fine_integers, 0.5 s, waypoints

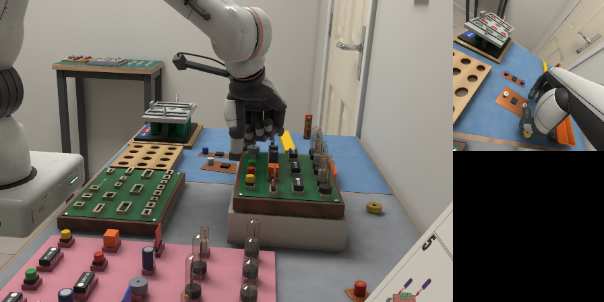R 568 65 26, 0 -1 -100, 21 98 -1, 13, tips 24 43 155, 25 91 156, 9 62 105, -14 57 94, -30 55 85. Base. Camera 609 -862 338, -8 95 -31, 100 9 4
56823,6503,2603,3265,31244,-82,1254,2442,4262,15479,2486,9072,15622,887,6219,10515,-1374,5737,9407,-3033,5548,8499,0,0,0

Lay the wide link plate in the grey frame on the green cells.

56798,6330,311,3427,31220,-82,440,2443,4790,15478,2486,8572,15622,864,6132,10608,-1386,5674,9424,-3002,5548,8517,-19,20,-1
